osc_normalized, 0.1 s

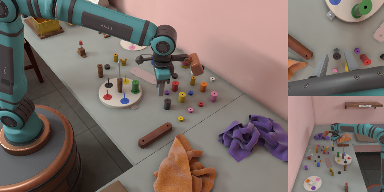R 556 -488 104, 0 0 -100, 49 87 0, 42. Base. Camera 28 -1089 817, 44 58 -69, 81 -58 3

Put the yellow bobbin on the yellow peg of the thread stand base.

[0.039, -0.141, -0.059, 0.004, 0.002, 0.174, 0.24, 0.000, 0.000, 0.000]
